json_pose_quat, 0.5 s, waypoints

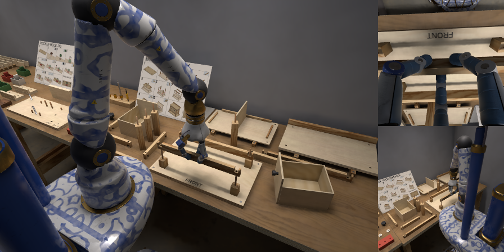R 320 -162 130, -1 1 -100, 54 84 0, 25, tips 0 -25 147, 23 11 147, -10 6 147. Base. Camera -241 -477 697, 71 42 -56, 49 -87 -5
{"arm": {"position": [0.320, -0.162, 0.130], "rotation": [0.007, -0.281, -0.960, -0.004], "gripper": 0.025, "thumb": [0.000, -0.025, 0.147], "index": [0.023, 0.011, 0.147], "middle": [-0.010, 0.006, 0.147]}, "base": [0.000, 0.000, 0.000]}

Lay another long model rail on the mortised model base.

{"arm": {"position": [0.320, -0.162, 0.122], "rotation": [0.003, -0.276, -0.961, -0.002], "gripper": 0.010, "thumb": [0.000, -0.023, 0.146], "index": [0.020, 0.012, 0.147], "middle": [-0.002, 0.001, 0.143]}}
